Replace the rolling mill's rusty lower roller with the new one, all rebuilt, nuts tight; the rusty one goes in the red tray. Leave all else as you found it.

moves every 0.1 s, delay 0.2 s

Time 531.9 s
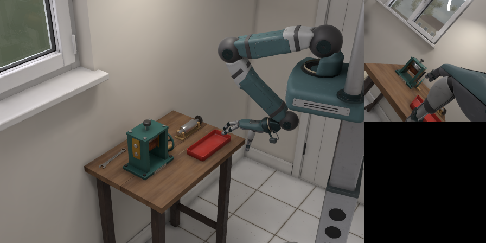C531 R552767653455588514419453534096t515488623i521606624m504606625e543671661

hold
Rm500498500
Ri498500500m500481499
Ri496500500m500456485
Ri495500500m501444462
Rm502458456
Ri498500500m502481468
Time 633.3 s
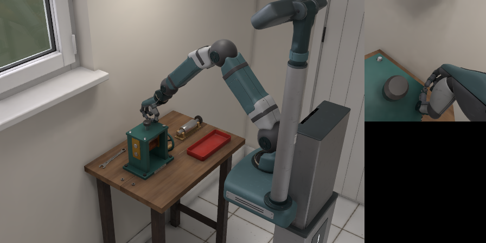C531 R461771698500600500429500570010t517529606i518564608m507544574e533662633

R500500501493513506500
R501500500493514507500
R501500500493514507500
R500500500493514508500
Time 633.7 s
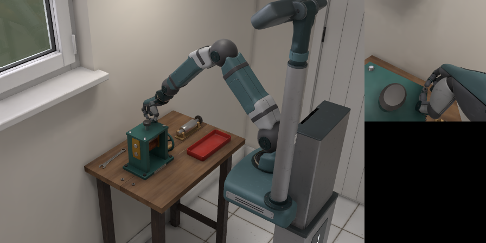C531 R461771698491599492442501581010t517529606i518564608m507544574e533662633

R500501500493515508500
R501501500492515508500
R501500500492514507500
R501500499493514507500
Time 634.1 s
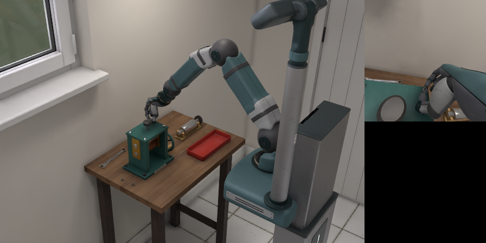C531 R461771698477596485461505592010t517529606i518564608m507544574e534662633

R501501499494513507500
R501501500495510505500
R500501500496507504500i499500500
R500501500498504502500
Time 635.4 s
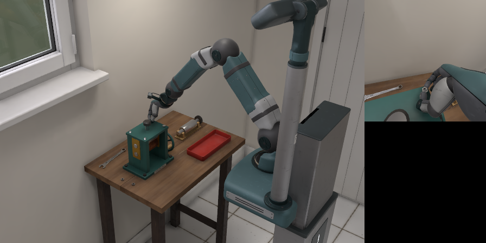C531 R461771697460590481483513598004t517532607i518559607m507544574e535661633

Rt501504498i501498498m500500498
Rt501506498i501496497m500500497
Ri501496498
Rt500502499i500497499m500500497
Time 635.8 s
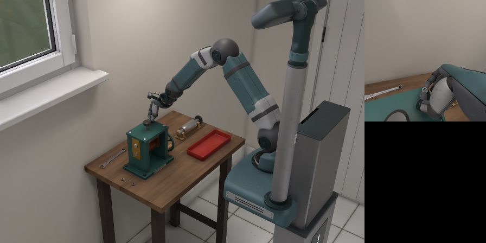C531 R460771697460590481483514598003t518533605i519558607m507544573e534661633

Rt500501500i500498500m500500497
R499500500501498499500m500500497
R499501500502495497500m500500497
R499501500504493496500m500500497
R499501500504492496500t500502499i501497499m500500497
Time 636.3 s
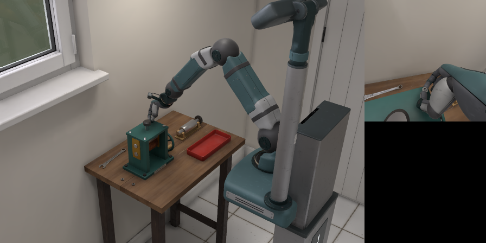C531 R460771697461590481482513598002t518533606i518558607m507544569e534661633

R499501500505491495500t500503498i501496498m500500497
R499501500505490495500i501495498
R499500500505490495500t500504498m500501498
R499500500505490495500i501494497
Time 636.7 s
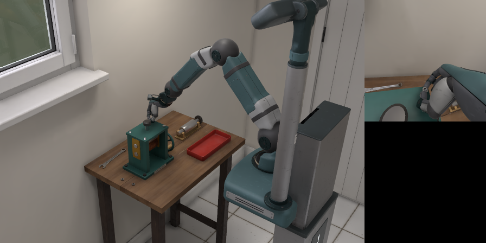C531 R461771697469593482471509595002t518534606i519558607m507544565e534661633

R499501500504491495500t500504498
R499501500504492495500m500500499
R499500500504493496500
R500500500503494497500
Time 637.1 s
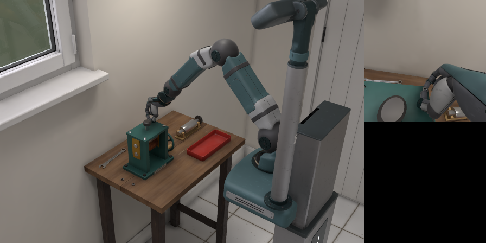C531 R461771698478597485458504591002t518534606i519557607m507545564e534662633

R500500500503494497500
R499500500503494497500t500503499i500495498
R499500500503494497500t500501500i500497499
R500500500503494497500i500498499m500500501
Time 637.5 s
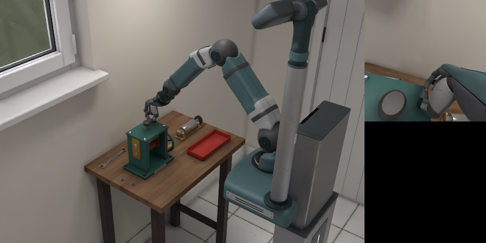C531 R461771698485598489450502586002t518534606i519557607m507545563e534662633

R500500500503495497500m500500502
R500500500503495497500
R500500500503494497500t500500499m500499502
R500500500503494497500
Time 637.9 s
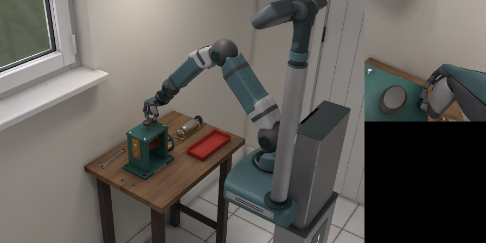C531 R461771698490599492442501582002t518534606i518558608m507545564e533662633

R500497500502495497500
R500491500502496498500
R503483497503495498500
R510477493504493496500
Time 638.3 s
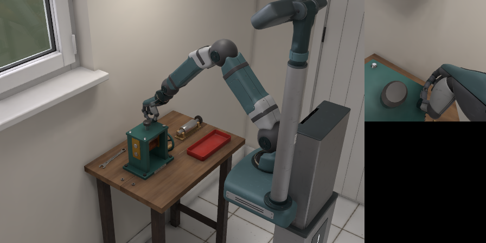C531 R461771698495600495436501577002t518534605i518558607m507544566e533662633

R521480485503494496500
R532489474
R539497466t500501500i501497499
R542500463500501500500t500502499i501496498
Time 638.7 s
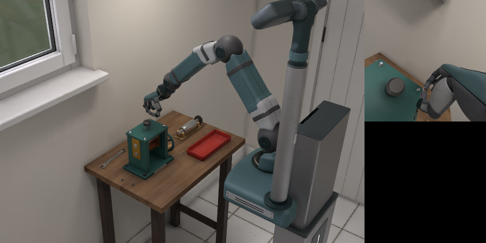C531 R466763695500600500429500571002t518533606i518558607m507544566e538655628

R542501463t500503499i501495498m500501499
R541500464499501500500m500501498
R541501464499501499500t500504498i501494497
R542503464499501499500m500500498
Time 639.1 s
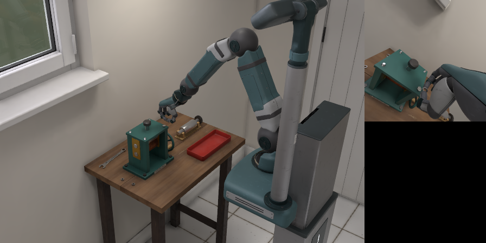C531 R484762680500600501430499571002t518534606i519558607m507544565e549646618

R537513468499502500500
R529529475
R517544485t500503499i501495497
R507552495t500501500i500497498
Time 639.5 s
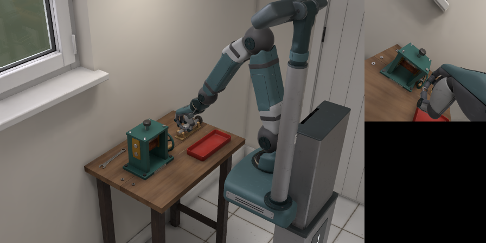C531 R501764664500600501431499573002t518534606i519557608m507545563e559640609

R502554500t500500499m500500501
R500554500t500501499m500500502
R500555500500500500500i501496498
R500555500t500502499m499500500
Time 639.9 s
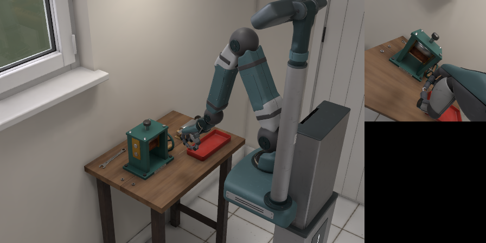C531 R506785661500600500432500573002t518534606i518558607m507545563e546648622

R500549500t500503499i501495498m500500499
R501539500t500504498i501494497
R501528500
R500519500t500502499i500496498
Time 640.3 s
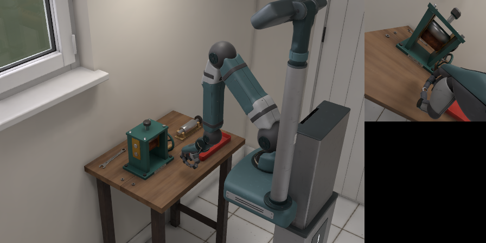C531 R505808660500600500432501573002t518534606i519557607m506545564e531667638

R500511500t500500499i500498499
R500505500m500500501
Rm500500502
Rt500502499i500497499
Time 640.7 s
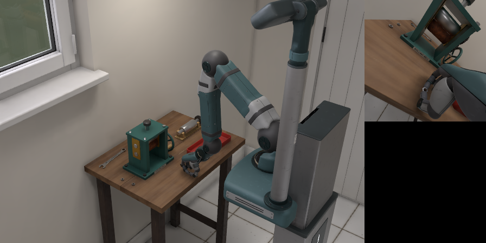C531 R506818661500600500432500573002t517534606i519557607m507545563e527677643

Rt500503499m499500500
R500500500m500500499
Rm500500498
Ri501496499
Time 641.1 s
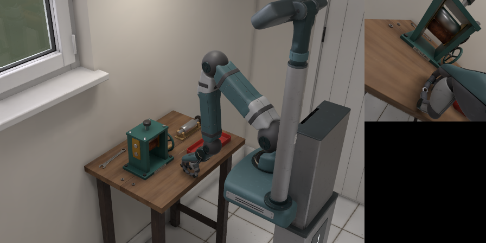C531 R506818661500600500432500573002t517534606i519557607m507545565e527677643

hold
Rt500501499i500498499
Rt500501500i500499500
Rt500498500i500502500m500500501
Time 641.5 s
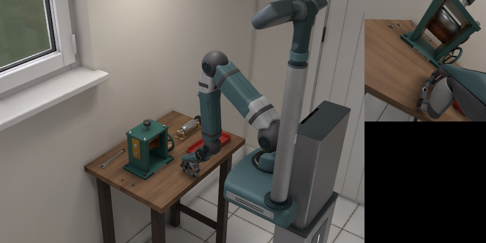C531 R506818661500600500432500573002t517534606i519557607m507545563e527677643

Rt500496501i500504500
Rt500495500i499505500
hold
Rt500497500
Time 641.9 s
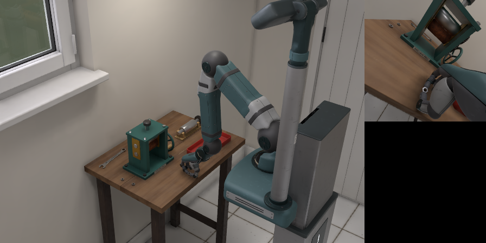C531 R505818661500600500432500573006t517532606i519560607m506545564e527677643

Rt500498500
hold
Ri500501500
Rt500501500
Rt500501500
hold
R500496500
R500484500
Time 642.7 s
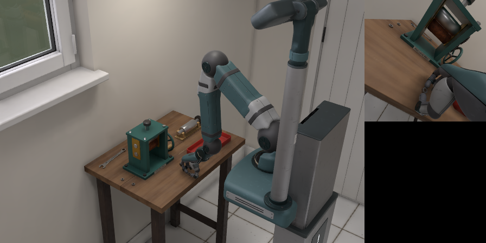C531 R506818661500600500432500573010t518529606i518563607m506545564e527677643

R501470500t500501500i500501500m500499504
R501457500i500501501m500500506
R501450501m500500506
R500446501m500500506
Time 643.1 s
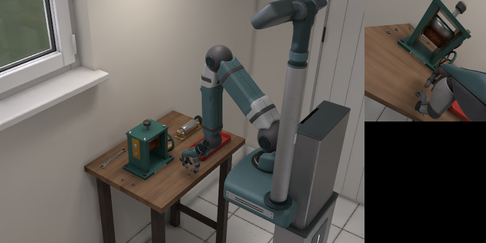C531 R506809661500600500432500573009t518529606i518563607m506544566e530670640

R500445501
R501446500m500500503
R499446502
R495448506
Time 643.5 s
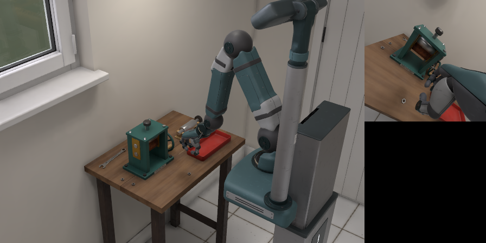C531 R506785661500600500432500573009t518530606i518564608m507544573e544651625

R487455512
R474470523
R464485532500499500500
R459495536
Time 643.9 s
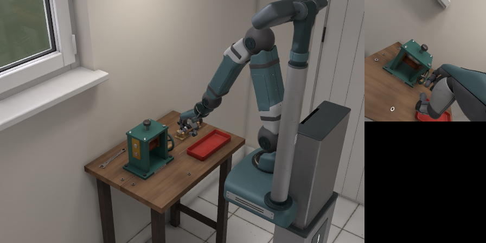C531 R502764665500600500432500573009t518530606i518564608m507544574e559640609

R460502535500499500500
R463511532
R469518526501499501500
R481523516
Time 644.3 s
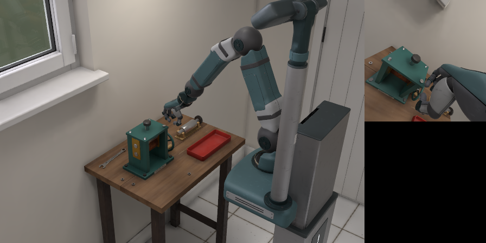C531 R485763679501600499430501572009t518530606i518564608m506544574e551645617

R493520506
R499511501
R500503500500500500500
hold
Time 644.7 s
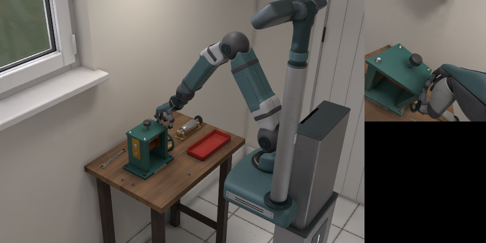C531 R478771685500600500430500571009t518530606i518564608m506544574e542652625

Ri499501500
R502500502
R507499506500502500500
R510499506
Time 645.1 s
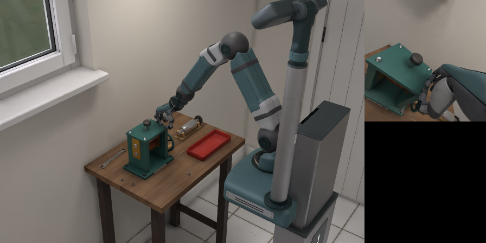C531 R478771685500600500430500571009t518530606i518564608m507544574e541652626

R509499499
R506500493
R502501492
R498501494500499500500
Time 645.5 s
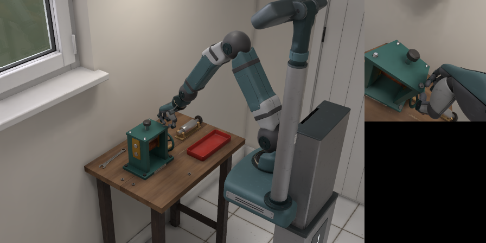C531 R481771686500600500431500573010t518530606i517565608m507544574e543652626

R496501496i500499500
R494501496500498500500
R494501495
R497501494i501496499
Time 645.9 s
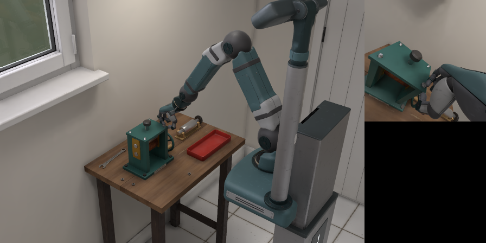C531 R481771684500600500431500572011t518530606i517567608m507544574e543651625

R499501494500499500500
R499501493500498500500i501495499
R498500492500498499500i501494498
R495500496i501493498
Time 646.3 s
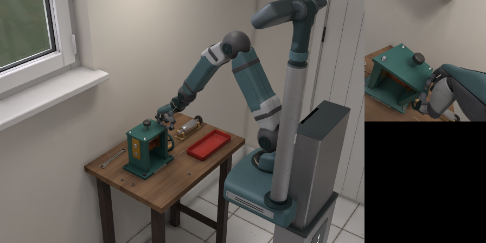C531 R479771683500600500430500571011t518530606i517568609m507544574e542651624

R488500507i501492497
R486500516
R492502514500501500500i500501500
R501502508i499503501
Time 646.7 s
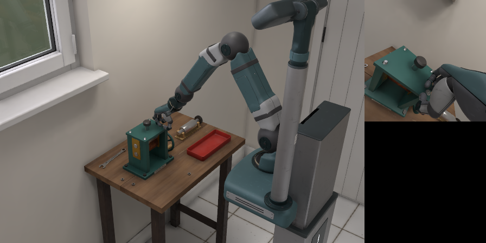C531 R475771684500600500428500570008t518530606i518562607m507544574e541652625

R504502505
R504502505500501500500
R505502506500502501500t495501500
R504502507t494501501
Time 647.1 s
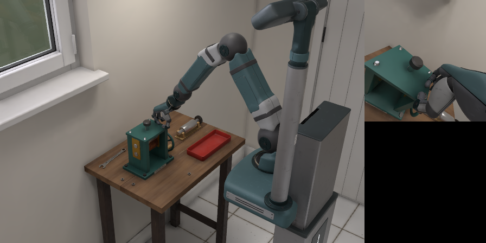C531 R475771686501600500429500571010t523529606i518564607m507544574e540653626

R502503508500501500500
R501503509t491503500
R501500509500501500500t490505498
R503500504t491506497
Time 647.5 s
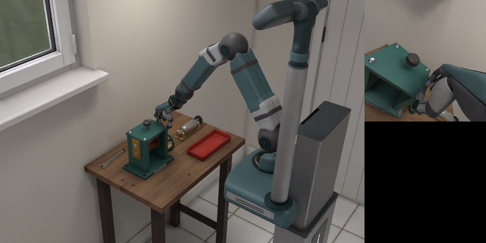C531 R478771688500600500431500572013t522526608i518564608m507544574e541653627

R511500492
R514499483t502500500
R507500485500499500500t505498500
R499502492t505498501
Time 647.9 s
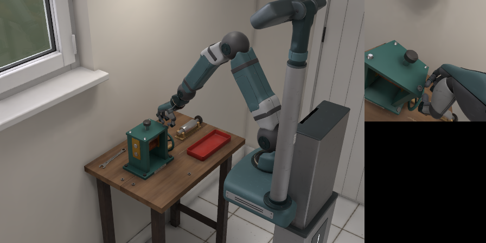C531 R481771687500600500432500573007t512532606i518564608m507544574e542653627

R496503496500499500500
R495502496i500499500
R495502494500498499500
R496501494
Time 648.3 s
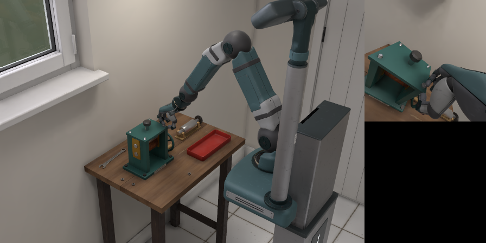C531 R481771684500600500431500572011t517530607i517567608m507544574e543651625

R499501494i501496499
R500501493500499500500
R498500492500498500500
R494500497i501493498
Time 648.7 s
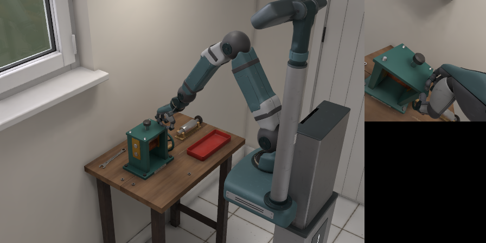C531 R479771683500600500429500571012t518529607i517568609m507544574e542651624

R488500508i501492498
R487500516i500496499
R493502514500501500500i500501500
R500502508i500503501
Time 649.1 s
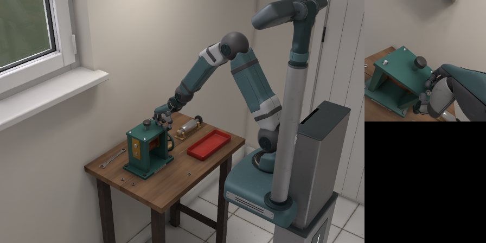C531 R475771684500600500428500570009t518529607i518562607m507544574e541652625

R504501505500501500500
R504501505500501500500t497502499
R504501505t495502499i499501500
R503501507500501501500
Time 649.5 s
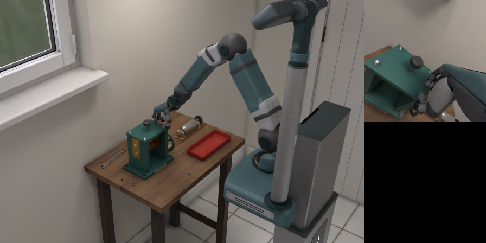C531 R476771686501600500429500571011t521528607i518564608m507544574e540654627

R501501508500502501500t493503498
R499501508
R499500507500501500500t497504498
R505498501
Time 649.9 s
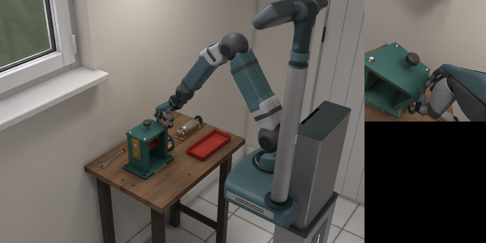C531 R477771689500600500431500572011t515528607i518565608m507544574e541653627

R513498491t501502499
R515499485t503499500
R508501487t503498501
R499502492500499500500
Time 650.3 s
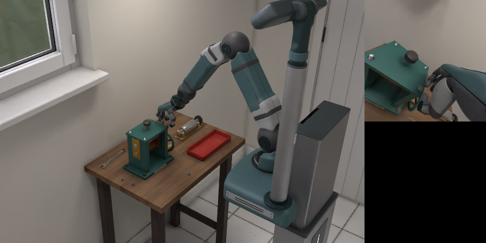C531 R480771687500600500431500573008t514532605i517565608m507544574e542652627

R495502496t501499501
R495501497500498499500
R495501495i500498499
R496501494
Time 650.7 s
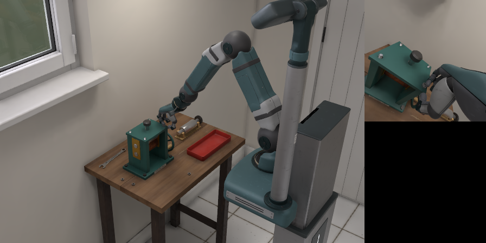C531 R481771684499600500431499572010t517530606i517566608m507544574e543651625

R499501493500499500500
R499501493i501496499
R498500493500498499500i501494499
R494499497
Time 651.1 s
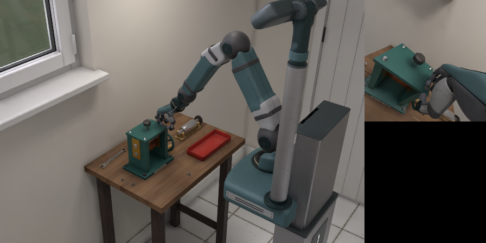C531 R479771682500600501429499571012t517529606i517568608m507544574e542651624

R488499508i501494498
R486500516500501500500
R493502514i499501500
R500502508500501500500i499503501
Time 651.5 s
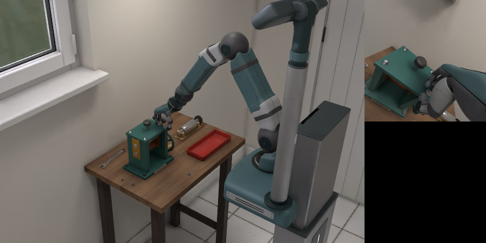C531 R475771684500600500428500570009t517529606i518562607m507544574e541652625

R504500505
R505501505500501501500
R504501505500502501500t495502499
R502501507t494503499
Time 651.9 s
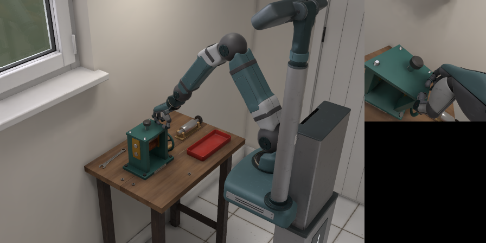C531 R476771686501600500429500571011t522528607i518564608m507544574e540654627

R500501508500501500500t493503498
R499501508t494504498
R500500507500501500500
R504498502t500503499
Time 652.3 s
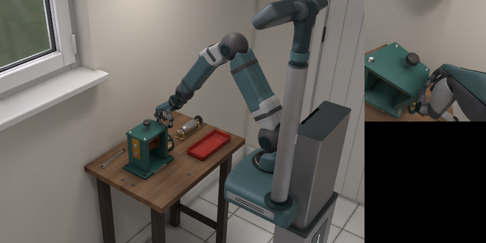C531 R477771689500600500431500572011t515528607i518564608m507544574e541654627

R509498495t501502499
R508500491t503499500
R500501490500499500500t503498501
R494501491500498500500
